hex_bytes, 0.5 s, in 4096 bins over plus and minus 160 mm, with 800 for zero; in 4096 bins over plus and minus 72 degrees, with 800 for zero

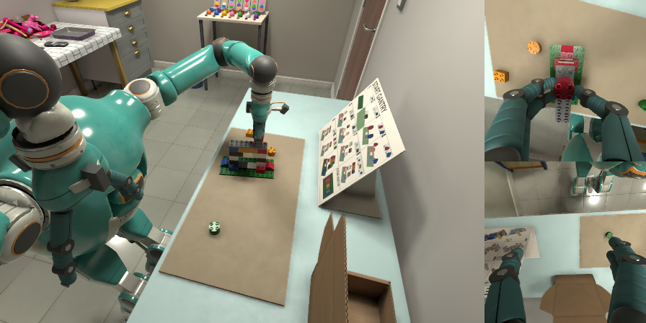R -202 337 221, 0 100 0, 25 0 97, 126, tips 0 -75 146, 12 74 147, -12 74 147. L 61 510 677, 0 100 4, -9 4 -100, 23, tips 0 20 145, 12 -20 147, -12 -19 146. Base. Camera 1454, 1 67 74, 100 -2 0

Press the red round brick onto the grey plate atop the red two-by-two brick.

8008008008008008000008008008008008008008008008007F07F683C800800800F15800800800800800800800800800800800800
